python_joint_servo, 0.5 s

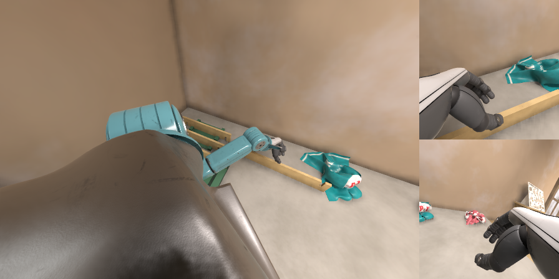R joints -1 43 -4 120 34 -39 36, 491 -270 155, 39 40 -83, 92 -9 39, 34, tips 15 22 124, 21 71 125, 4 71 125. L joints 7 14 7 108 16 -62 48, 517 304 81, 35 -45 -82, -79 -62 0, 34, tips 15 -22 124, 21 -71 125, 5 -71 125. Torso joints 350. Base. Head 69 48. Camera 82 74 607, 24 63 -74, 93 -36 0
right.servo_j([-0.010, 0.742, -0.072, 2.090, 0.600, -0.685, 0.626])
right.gripper.move(0.034)
right.move_thumb(0.015, 0.022, 0.124)
right.move_index(0.021, 0.071, 0.125)
right.move_middle(0.004, 0.071, 0.125)
left.servo_j([0.119, 0.247, 0.122, 1.888, 0.273, -1.082, 0.835])
left.gripper.move(0.034)
left.move_thumb(0.015, -0.022, 0.124)
left.move_index(0.021, -0.071, 0.125)
left.move_middle(0.005, -0.071, 0.125)
torso.move(0.350)
base.move(0.000, 0.000, 0.000)
head.move(1.202, 0.831)

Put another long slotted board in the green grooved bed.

left.servo_j([0.099, 0.231, 0.115, 1.803, 0.269, -0.976, 0.812])
left.move_index(0.021, -0.072, 0.125)
